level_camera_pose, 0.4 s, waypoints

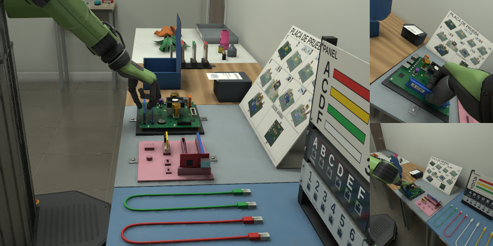R -110 418 1121, 3 100 3, 100 -3 9, 12, tips 15 33 124, 24 61 126, 6 60 125, -10 40 66. Base. Camera 1273, 1 39 92, 100 -2 0
R473605530503600503600497509012t500500500i500500500m500500500r500500500 B500500500

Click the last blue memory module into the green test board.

R473587530503600502600497508012
